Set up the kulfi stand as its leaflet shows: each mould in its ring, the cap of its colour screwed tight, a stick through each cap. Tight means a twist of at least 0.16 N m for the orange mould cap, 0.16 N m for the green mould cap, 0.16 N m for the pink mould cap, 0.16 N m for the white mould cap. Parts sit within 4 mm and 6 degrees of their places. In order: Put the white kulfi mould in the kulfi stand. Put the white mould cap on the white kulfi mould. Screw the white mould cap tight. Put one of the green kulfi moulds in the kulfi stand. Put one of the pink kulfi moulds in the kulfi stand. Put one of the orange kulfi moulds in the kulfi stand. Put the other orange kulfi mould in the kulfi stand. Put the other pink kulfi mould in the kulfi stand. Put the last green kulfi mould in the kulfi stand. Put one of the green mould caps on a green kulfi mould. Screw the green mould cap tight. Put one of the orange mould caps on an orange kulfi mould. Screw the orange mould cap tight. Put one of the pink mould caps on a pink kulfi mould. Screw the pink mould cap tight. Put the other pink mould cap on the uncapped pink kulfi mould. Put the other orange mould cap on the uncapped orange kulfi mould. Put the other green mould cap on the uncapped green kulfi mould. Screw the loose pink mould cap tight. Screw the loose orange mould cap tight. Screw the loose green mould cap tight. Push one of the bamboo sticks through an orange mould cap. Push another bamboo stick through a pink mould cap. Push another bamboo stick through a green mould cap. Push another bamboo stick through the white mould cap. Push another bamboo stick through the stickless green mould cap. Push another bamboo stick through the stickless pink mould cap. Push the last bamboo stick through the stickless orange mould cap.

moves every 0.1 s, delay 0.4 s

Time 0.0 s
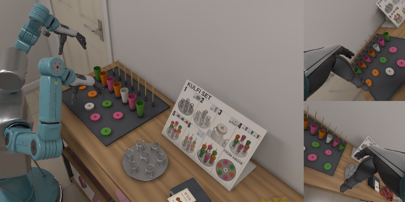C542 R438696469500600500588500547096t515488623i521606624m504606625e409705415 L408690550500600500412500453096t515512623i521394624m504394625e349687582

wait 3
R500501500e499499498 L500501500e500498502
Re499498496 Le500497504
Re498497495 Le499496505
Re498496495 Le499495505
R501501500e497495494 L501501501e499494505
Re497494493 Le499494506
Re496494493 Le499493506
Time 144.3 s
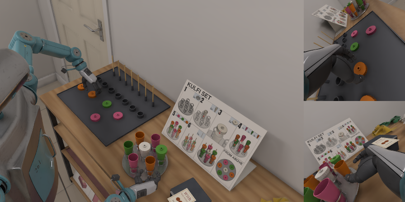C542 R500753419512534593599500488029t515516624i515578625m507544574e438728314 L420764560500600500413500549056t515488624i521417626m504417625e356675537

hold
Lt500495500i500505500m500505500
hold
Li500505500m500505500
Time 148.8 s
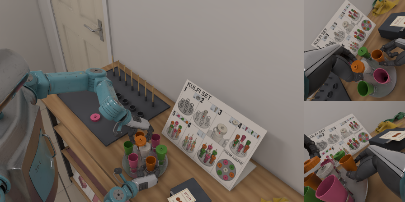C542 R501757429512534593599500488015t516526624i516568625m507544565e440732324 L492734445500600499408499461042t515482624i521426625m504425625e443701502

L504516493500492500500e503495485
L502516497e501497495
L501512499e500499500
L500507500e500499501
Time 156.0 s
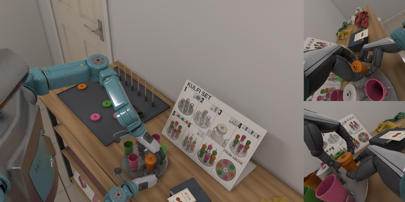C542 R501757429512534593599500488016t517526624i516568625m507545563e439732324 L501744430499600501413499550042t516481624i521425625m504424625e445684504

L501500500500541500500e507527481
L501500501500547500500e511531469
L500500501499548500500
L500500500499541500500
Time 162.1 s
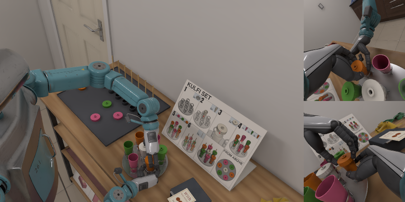C542 R501757429512535593599500487016t517525624i516567625m507545563e440732324 L501745430500600500486500599041t519481624i520425625m503425625e446691501

hold
Lt491483496
Rt498525492
Rt498513497i501489498 Lt495492499i500506499m501503499
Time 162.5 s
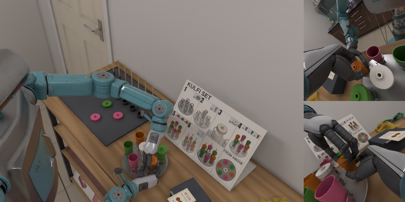C542 R501757429513535593599500486016t518525625i516567624m507545563e439732324 L501745430500600499534501594040t520481624i521426625m503425626e451694487

Rt501500500i500499500 Lt501500500i500501500m500501500
Rt500499500i500501500 Lt500501500i500499500m500499500
Rt500498500i500501500 Lt500501500i500498500m500498500
Rt500498500i501501500 Lt499501500i500497500m500497500
Rt500497500i501501500 Lt499502500i500497500m500497500
Rt499492500i500508500m500499504 Lt497506500i500495500m500495500
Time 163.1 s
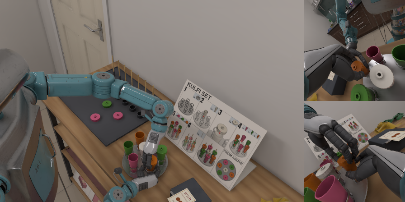C542 R501757429513535593599500486017t518524625i515568625m507545563e439732324 L501745430500600499534501594041t520481624i521426625m503425626e451693486

Rt498493499i500510500m500498507 Lt495505500
Rt498496499i500507500m500499509 Lm501497500
Ri500501500 Lt497501500
R500499498t499500500m499501504 L501497500
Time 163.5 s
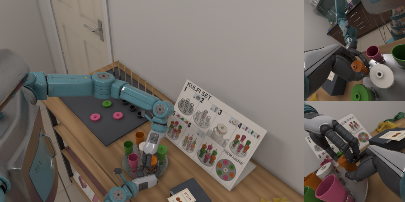C542 R501757429512534593599500487021t518522625i516571625m507545563e440732324 L501745430500600499535501594046t521483624i521423625m503422626e452694486

R500498495m499500502 L501492500
R498496490m500500502 L499487503500499500500
R496494485m500500501 L495483509501497500500
R490492483500501500500 L491483518501493500500t499502500i500497500m500498500
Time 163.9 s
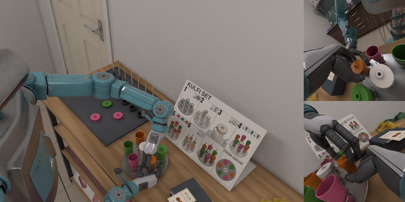C542 R501757429512534593599500488030t516516624i516579625m507543572e440732324 L501745430500600500535500594055t516488624i521419625m504418626e452694486

R483491484499502500500e493495480 L487487528500489500500
R475491490498503500500e492497484 L482494538499484500500
R468492498496505500500e491503492 L478500546499481500500
R466495504495506501500e491508501 L476504549500480501500t500501500
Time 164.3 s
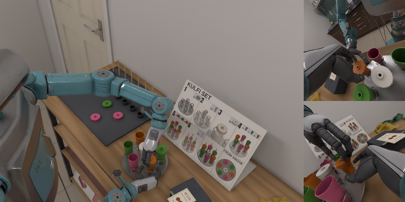C542 R500755425512535593599500487030t516516624i515577625m506543574e439731319 L500740432500600500533500594055t516488624i521419625m504418626e451691489

R471498507496506501500e493511508 L476506550500480501500
R479500508496505501500 L477506550500480501500
R487501507497504501500 L477506550499480500500e450494539
R494500505498503501500 L476506550500479500500
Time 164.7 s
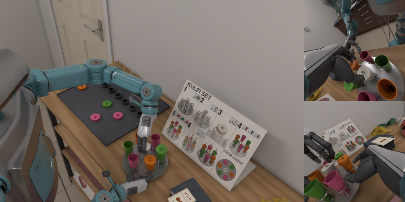C542 R490751421516538591598500483030t516516624i515577625m506544574e435731313 L493737447501600500512500599059t515490624i521416625m504416626e440691510

R498501502 L476506550500479501500
L477505549500480501500
L477505549500480500500
L476506550500480500500
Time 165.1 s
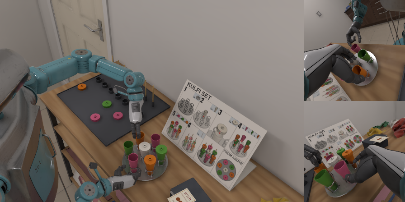C542 R481751423523543587597500475030t516516624i515577625m506544574e433734317 L483739468500600500482500598059t515490624i521416625m504416626e420690529

L476506550500480500500
L478507547500480501500
L479509544500482501500
L483515536500485500500
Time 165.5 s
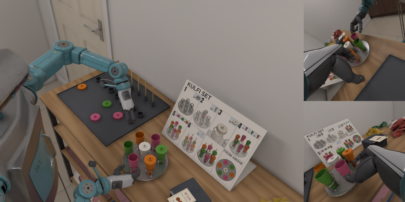C542 R481751424524544587596500474030t516516624i515577625m506544574e433735318 L473742489500600500453500588059t515490624i521416625m504416626e398686539

L488522526500489500500
L493526516500494500500
L497527507501498500500
L499524502501499500500
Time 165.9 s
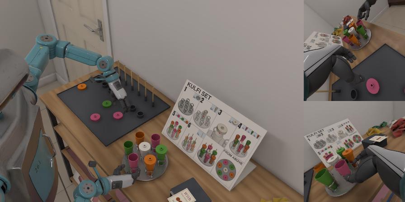C542 R481751424524544587596500474030t516516624i515577625m506544574e433735318 L463745510500600500430500571059t515490624i521416625m504416626e380680541

L500517500
L500510500
hold
hold
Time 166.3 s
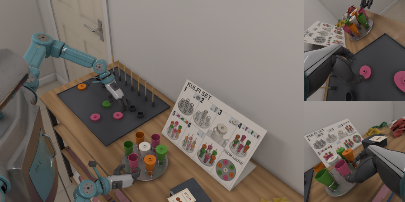C542 R481751424524544587596500474030t516516624i515577625m506544574e433735318 L459755517500600500422500563059t515491624i521416625m504416626e377680541

hold
L499504500
L499508500t500499500
L499514500t500495500i500503500m500502500
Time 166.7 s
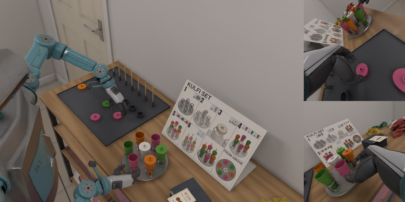C542 R481751424524544587596500474030t516516624i515577625m506544574e433735318 L459760518500600500422500563059t515491624i521416625m504416626e378681541

L500516500t500498500i500502500m500501500
L500514501t500496500i500503500m500502500
L500510501t500501500i501500500m500500499
hold
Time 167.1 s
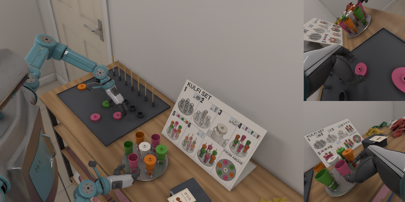C542 R481751424524544587596500474030t516516624i515577625m506544574e433735318 L459762518500600500422500563059t515490624i521416625m504416626e379681541

L500501500i500499500
hold
Lt500495500i499505500m500504501
Li500505500
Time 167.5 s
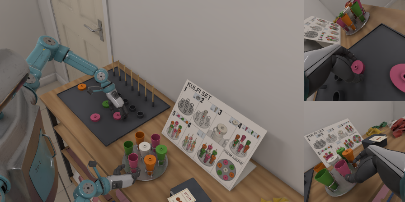C542 R481751424524544587596500474030t516516624i515577625m506544574e433735318 L459768518500600500422500563054t515487624i521418625m504418625e381683541

Li500505500m500505500
Lt500496500i500505500m500505500
Lt500496500i500505500m500505500
Lt500501500i500501500m500505500
Lt500500499i500501500m500501500
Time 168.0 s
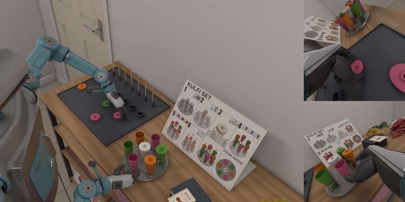C542 R481751424524544587596500474030t516516624i515577625m506544574e433735318 L459768518500600500422500563048t515485625i521422625m504421626e381683541

Lt500494499i500504499m500501499
Lt501487498i500507499m500502499
Lt501485498i500509499m500504499
hold
R500501502 L500498499i499510498m500505499
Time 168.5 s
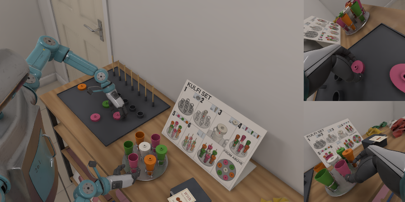C542 R481751424524544587596500474030t516516624i515577625m506544574e433735318 L459768518500600500422500563045t515485625i521424626m504425626e381683541

R501502505 L501494497
R503504509 L503488491
R504507513 L505483483
R504508515 L508480472
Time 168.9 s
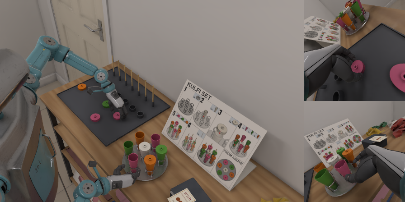C542 R481751424524544587596500474030t516516624i515577625m506544574e433735318 L459768518500600500422500563042t515482624i521425626m504425625e381683541

R504507515 L511478462
R504506512e504501512 L513478455
R503504507 L514479451
R501502504t500505500i500496500 L515480450
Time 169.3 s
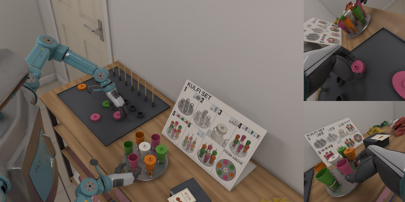C542 R482753427524544587596500474030t516516624i515577625m506544574e433736321 L460763514500600500422500563042t515483624i521426625m504426625e380682541

L515480450499500500500e531508495
Ri500496500 L515480450e535506493
Rt499504500i499496500 L514480450e537506491
Rt499504500i499496500 L513481451500498500500e539507488
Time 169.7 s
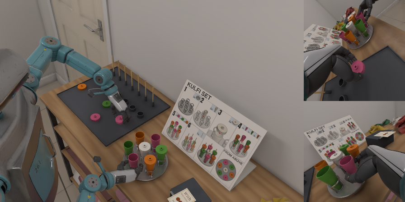C542 R483756432524544587596500474030t516516624i515577625m506544574e434737326 L465754496500600501422500563042t515483624i521426625m504426625e386684541

Ri500496500 L513481454500493500500e541506484
Rt500504500i500496500 L512483458500486500500
Rt500504500i500496500 L511485462499477500500
R500501500t500503499 L510487466499468500500
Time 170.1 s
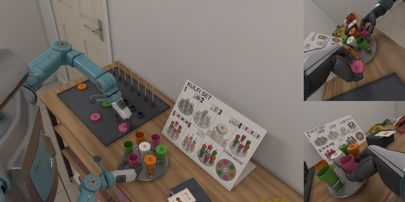C542 R483756433524544587596500474023t516521624i515573625m506544574e434738327 L472746475500600500422500563042t515483624i521426625m504426625e400688538

R500502500t501512497i502488497m500500498 L509488470500461500500
Rt502520494i503480494m500500497 L508489472500457500500
Rt502522493i503478493m500500497 L508489473500456499500e549503447
Rt502523493i503478493m500500497 L508490474500457500500e546492442
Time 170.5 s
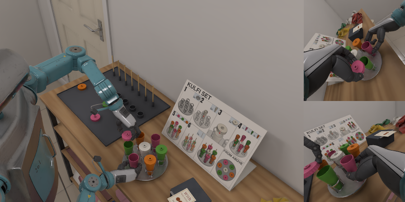C542 R483756433524544587596500474018t515524625i515570625m506543574e434738327 L477738456500600500411500546042t515483624i521426625m504426625e418690530

R500501500m500500497 L507492474500459500500e540479443
Rm500500497 L506498478500464500500e530474450
Rm500500497 L505504484501472500500e519478462
L503511490500482500500e511485474
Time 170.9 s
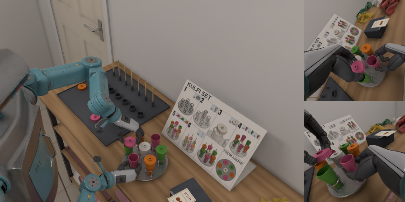C542 R483756433524544587596500474015t516526624i515568625m506544571e434738327 L481733444500600499401500488042t515483624i521426625m504426625e438693512

Rm500500497 L501516495500491500500e505491486
L500517498500496500500e502495494
Rm500500497 L500512499e501495497
L500507500t500486498i500509499e501497498
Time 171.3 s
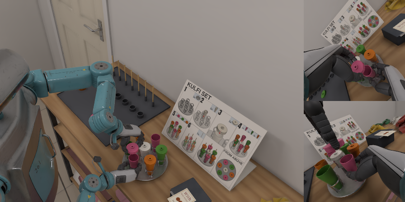C542 R483756433524544587596500474015t516526624i516568625m506544568e434738327 L483732435500600500420500440042t515483624i521426625m504426625e451685492

L501503500
Rm500501499
hold
hold
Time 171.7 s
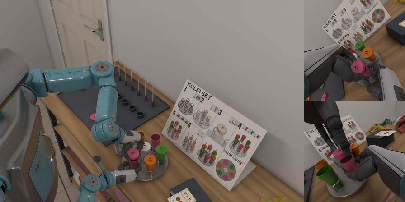C542 R483756433524544587596500474015t516526624i516568625m506544565e434738327 L484738433501600500426500433042t515483624i521426625m504426625e452682488

L500502501
L500504501499500500500e500495500
L500506501499500499500e500493501
L500507501499500499500e499495503
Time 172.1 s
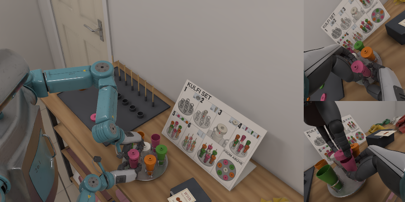C542 R483756433524544587596500474015t516526624i516568625m506544563e434738327 L484739433501600500426500433042t514483624i521426626m504426625e453681488

L500507501e499500503
L500507501e500502501
L501506500
L501504499500502500500
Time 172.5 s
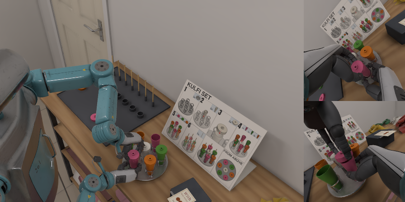C542 R483756433524544587596500474015t516526624i516568625m506545563e434738327 L484741434501600499426500433042t514483624i521426626m504426625e453680488

L500502499500512500500
L500502500499524500500
L500502500499539500500
L500502500500551500500
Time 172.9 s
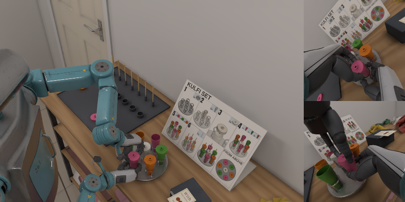C542 R483756433524544587596500474015t516526624i516568625m506545563e434738327 L484743434502600499426500433042t514482624i521426626m504426625e452680488

L500502500500556500500
L500502500500557501500
L499502500500553501500e479490530
L499503501499549501500
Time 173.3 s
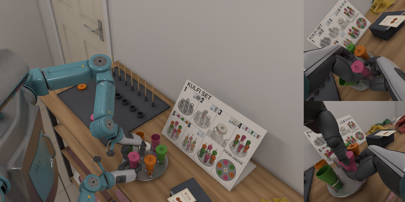C542 R483756433524544587596500474015t516526624i516568625m506545563e434738327 L484743434501600498405500470041t514482624i521426626m504426625e450679496

L500502501499544500500
L500502501499538500500
L500502501500534500500
Rt500522494i503478493 L501502500500533500500
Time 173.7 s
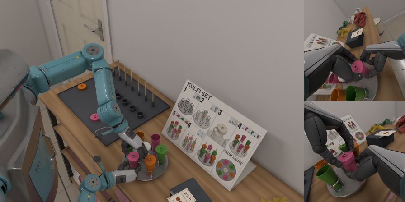C542 R483756433524544587596500474015t516526624i516568625m506545563e434738327 L484743434499600499411499546042t514482624i521426626m504426625e440676511

L501502500500535500500e504528497
L500502500500538501500e505542494
L500502501500541501500e509541486
L500502500500548501500
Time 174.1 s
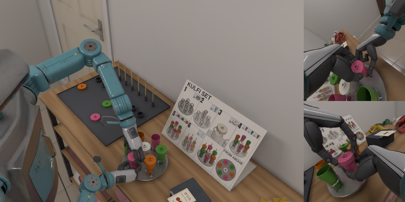C542 R483756433524544587596500474015t516526624i516568625m506545563e434738327 L484744434498600499448500586041t515482624i521426626m504426625e438672514

L500502500500551500500t501490499i500506499m500502500
L500502500500544500500t500497500i500502500m500501500
L500502500500532500500t500501500i500499500m500499500
L500502500500518501500t499501500i500499500m500499500
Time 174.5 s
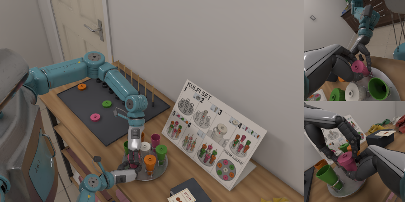C542 R483756433524544587596500473015t516526624i515568625m506545563e434738327 L484744434498600500502500600041t515483624i521426626m504427625e440685511

Lt499502500i500498500m500498500
Lt499502500i500498500m500497500
L500499501500498499500t499505500i500494500m500494500
L499496501500493498500i500495500
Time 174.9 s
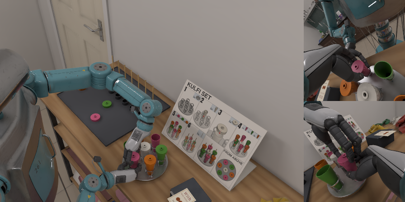C542 R483756433524544587596500474015t516526624i515568625m506545563e434738327 L484744434498600501555501583044t516484625i521424626m504426625e448690498

L499493501499484498500t500502500m500496500e491493520
L499495501499468498500e484492531
L500498500500455499500e479492536
L500499500500451500500
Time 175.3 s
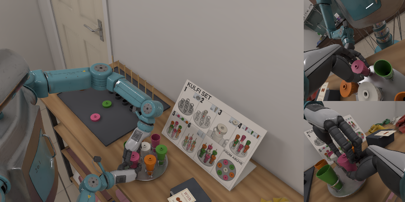C542 R483756433524544587596500474015t515526624i516568625m506545563e434738327 L484744434498600501555500583052t515487625i521420626m504421625e448690497

L500500499499452500500
L500500499499456500500
L499500499499460500500
L499500499499461500500
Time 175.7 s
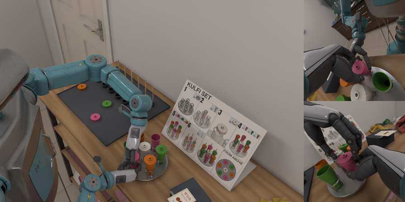C542 R483756433524544587596500474015t515526624i516568625m506545563e434738327 L483742434500600501508499600055t515489625i521418626m504419625e442687508

L500500499500460500500
L502500499500459500500
L502499499499455500500
L502500499499451500500
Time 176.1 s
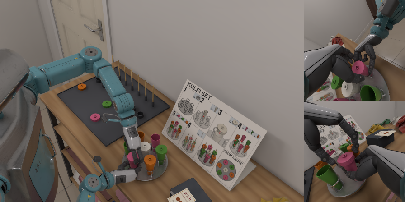C542 R483756433524544587596500474015t515526624i516568625m506545563e434738327 L483742434500600501448499585055t515489625i521418626m504419625e437682516

L502500499500448499500
L502500499501448499500e524509462
L501500500501448500500
L501500500501448500500t500498500i500501500m500501500e522501454
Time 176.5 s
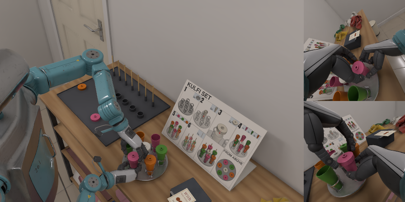C542 R483756433524544587596500474015t515526624i516568625m506545563e434738327 L483742434499600500408499538055t515489625i521418626m504419625e438684514

L500504500501458501500t500494500i500505500m500505500e517493461
L500507500501472500500e510494474
L500506501501485500500t500495500i500505500m500505500
Lt500496500i500506500m500505500
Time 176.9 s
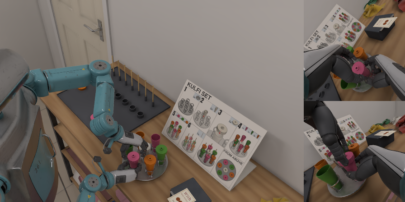C542 R483756433524544587596500474015t515526624i516568625m506545563e434738327 L484742433500600499407500464055t515489625i521418626m504419625e447688499

L500501500500507501500t500501500i500506500m500505500
L500501500500520500500t500499500i500502500m501500500
L499501500500535500500t500493499i500503499m501500500
L499501500500548500500t500487498i500505498m500501499e484488539
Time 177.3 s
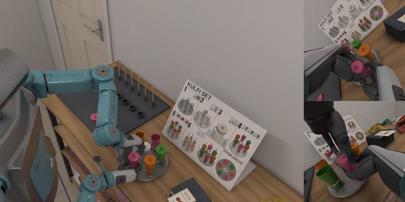C542 R483756433524544587596500474015t515526624i516568625m506545563e434738327 L484744433500600500426500433045t515484625i521423626m504424625e452687488

L499500500500555500500t500485498i499507499m500504499
L499500501500557500500i499507499
L499500501500555500500i499509499m500506499e476489537
L500501501499552501500t499487498
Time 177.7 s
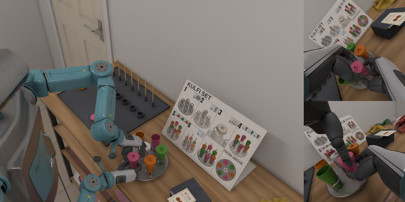C542 R483756433524544587596500474015t515526624i516568625m506545563e434738327 L484744433500600500406500465044t516483625i521425626m504424625e450685494

L500501501499547501500
L501500502499541500500
L501500502499536500500
L502500501499534500500
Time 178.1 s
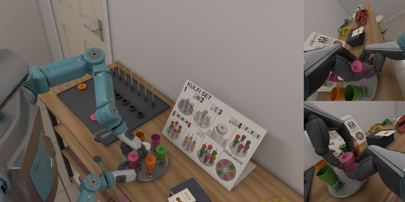C542 R483756433524544587596500474015t515526624i516568625m506545563e434738327 L483744433500600501410499543042t516482625i521426625m504425625e441681511

L502500501500535500500
L502500501500536500500e505527493
L502501500500538500500e508537487
L501501501499545501500
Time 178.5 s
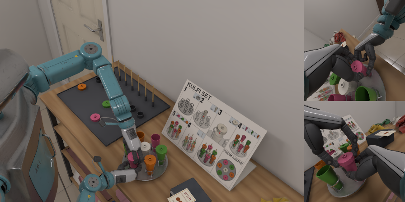C542 R483756433524544587596500474015t516526624i516568625m506545563e434738327 L483744434500600501449499586042t516482625i521426626m504425625e437676515

L501501501499551501500
L501500500499545500500
L501500499500533500500t497486498
L501500499501518500500
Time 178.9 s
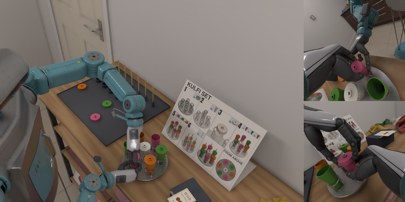C542 R483756433524544587596500473015t516526624i515568625m506545563e434738327 L483744434500600501501499600042t516482625i521426626m504425625e440685512

hold
L501500500500501500500
hold
hold
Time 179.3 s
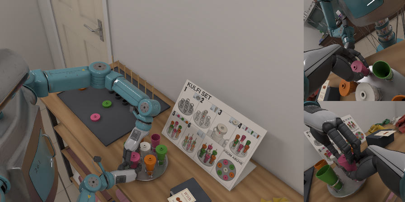C542 R483756433524544587596500473015t516526624i515568625m506545563e434738327 L483745434500600500555500583042t516482625i521426626m504425625e447690500

Lt499490498i500506499m501504499
Lt500497500i500502500m500501500
Lt500501500i500499500m500499500
Lt500501500i500499500m500499500
Rt498522493 Lt499502500i500498500m500498500
Lt499502500i500498500m500497500
Lt499505500i500494500m500495500
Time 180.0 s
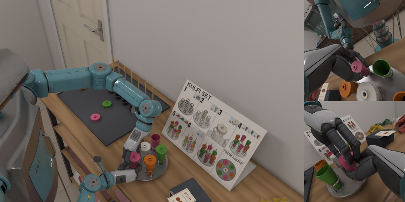C542 R483756433524544587596500473015t516526624i515568625m506545563e434738327 L483744434500600500557500582043t515483625i521426626m504425625e447690498

Li500494500
Lt500502500
Li500499500
L500499500500499500500
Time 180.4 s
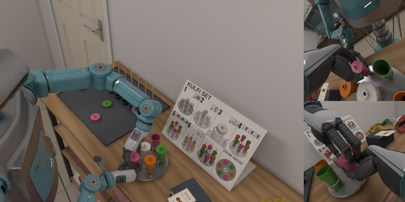C542 R483756433524544587596500474015t515526624i515568625m506545563e434738327 L483744434500600500557500582047t515485625i521423626m504422626e448690498

L500496500500494500500e498495506
L500493500500485500500e495494513
L500495500500469500500e487493526
L500499500500456500500
